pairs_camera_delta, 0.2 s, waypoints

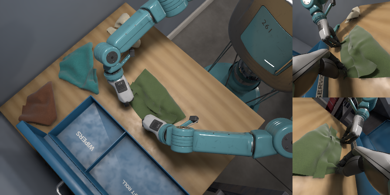R -75 4 947, -2 28 96, 39 88 -25, 0, tips 16 39 126, 21 52 126, 4 47 126. L 27 113 915, 1 30 95, 84 52 -17, 0, tips 14 -39 126, 21 -51 126, 4 -45 125. Base. Camera 1773, 1 -29 -96

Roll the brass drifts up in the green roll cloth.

R: position x=+0 y=-1 z=-1 rotation rx=+0.1 ry=+0.2 rz=+0.0 thumb thumb_x=+2 thumb_y=+23 thumb_z=-9 index index_x=-1 index_y=-15 index_z=-6 middle middle_x=+0 middle_y=-7 middle_z=-4 | L: position x=+1 y=-2 z=-2 rotation rx=+0.1 ry=+0.0 rz=+0.0 grip=+1 thumb thumb_x=+2 thumb_y=-23 thumb_z=-9 index index_x=-2 index_y=+15 index_z=-6 middle middle_x=+1 middle_y=+5 middle_z=-3 | base forward=+0 left=+0 turn_left=+0.0
